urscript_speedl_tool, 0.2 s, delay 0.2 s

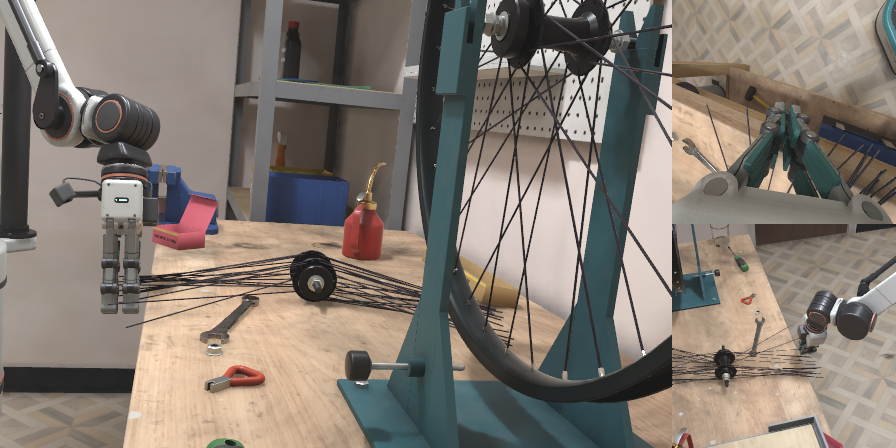R -269 278 944, 12 93 -35, -19 37 91, 5. Camera 275, 1 15 99, 100 -10 0

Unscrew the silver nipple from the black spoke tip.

speedl(in_tool([0.001, 0.002, -0.003, 0.13, 0.00, 0.04]), a=5)
rq_move(212)
